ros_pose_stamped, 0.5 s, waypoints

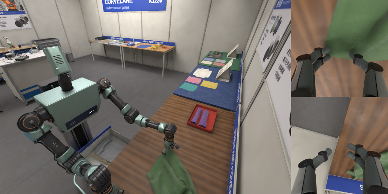R 598 -190 918, 28 0 -96, -33 94 -10, 40, tips 0 -29 146, 12 28 147, -12 28 147. L 639 286 825, 0 2 -100, -15 -99 -2, 47, tips 0 33 145, 12 -31 146, -12 -31 146. Base. Camera 852 -301 1716, -48 69 -55, 82 57 -2
right_pose: {position: {x: 0.5976, y: -0.1901, z: 0.9183}, orientation: {x: -0.174, y: 0.975, z: -0.025, w: 0.138}}
right_gripper: {position: 0.0396}
right_thumb: {thumb_x: 0.0000, thumb_y: -0.0288, thumb_z: 0.1458}
right_index: {index_x: 0.0115, index_y: 0.0283, index_z: 0.1469}
right_middle: {middle_x: -0.0115, middle_y: 0.0276, middle_z: 0.1466}
left_pose: {position: {x: 0.6389, y: 0.2859, z: 0.8251}, orientation: {x: -0.997, y: 0.075, z: 0.003, w: 0.010}}
left_gripper: {position: 0.0473}
left_thumb: {thumb_x: 0.0000, thumb_y: 0.0332, thumb_z: 0.1452}
left_index: {index_x: 0.0115, index_y: -0.0314, index_z: 0.1465}
left_middle: {middle_x: -0.0115, middle_y: -0.0309, middle_z: 0.1463}
base: {forward: 0.0000, left: 0.0000, turn_left: 0.000}

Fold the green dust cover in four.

right_pose: {position: {x: 0.5977, y: -0.1901, z: 0.9182}, orientation: {x: -0.174, y: 0.975, z: -0.025, w: 0.138}}
right_thumb: {thumb_x: 0.0000, thumb_y: -0.0289, thumb_z: 0.1457}
right_index: {index_x: 0.0115, index_y: 0.0284, index_z: 0.1469}
right_middle: {middle_x: -0.0115, middle_y: 0.0277, middle_z: 0.1466}
left_pose: {position: {x: 0.6388, y: 0.2849, z: 0.8167}, orientation: {x: -0.998, y: 0.069, z: 0.003, w: 0.007}}
left_thumb: {thumb_x: 0.0000, thumb_y: 0.0329, thumb_z: 0.1452}
left_index: {index_x: 0.0115, index_y: -0.0311, index_z: 0.1465}
left_middle: {middle_x: -0.0115, middle_y: -0.0311, middle_z: 0.1463}
